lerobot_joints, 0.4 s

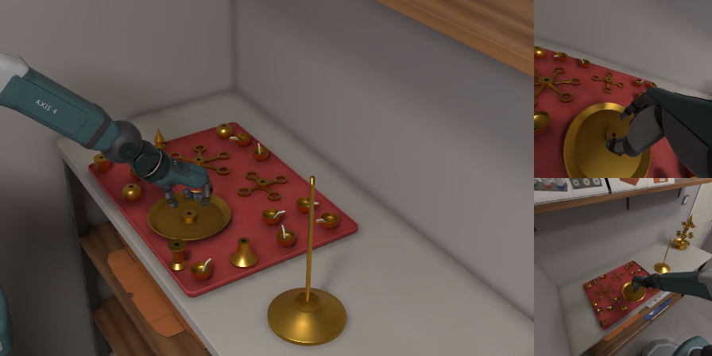R joints 4 4 130 6 28, 535 -1 49, 14 28 -95, 90 -44 0, 27, tips 15 18 124, 15 76 125, 6 44 75. Torso joints 491. Base. Camera -29 -1129 930, 46 70 -55, 83 -55 0
{"j1.pos": 3.7, "j2.pos": 3.6, "j3.pos": 130.3, "j4.pos": 5.5, "j5.pos": 28.3, "grip.pos": 28, "thumb_x.pos": 15.4, "thumb_y.pos": 18.2, "thumb_z.pos": 124.2, "index_x.pos": 15.3, "index_y.pos": 75.9, "index_z.pos": 125.4, "middle_x.pos": 6.2, "middle_y.pos": 43.8, "middle_z.pos": 74.7, "t1.pos": 490.9, "forward.pos": 0.0, "left.pos": 0.0, "turn_left.pos": 0.0}

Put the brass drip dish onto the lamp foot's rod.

{"j1.pos": 3.6, "j2.pos": 6.8, "j3.pos": 131.8, "j4.pos": 0.8, "j5.pos": 28.3, "grip.pos": 28, "thumb_x.pos": 15.5, "thumb_y.pos": 18.1, "thumb_z.pos": 124.2, "index_x.pos": 15.0, "index_y.pos": 75.4, "index_z.pos": 125.5, "middle_x.pos": 6.1, "middle_y.pos": 43.8, "middle_z.pos": 74.8, "t1.pos": 490.9, "forward.pos": 0.1, "left.pos": 0.0, "turn_left.pos": 0.0}
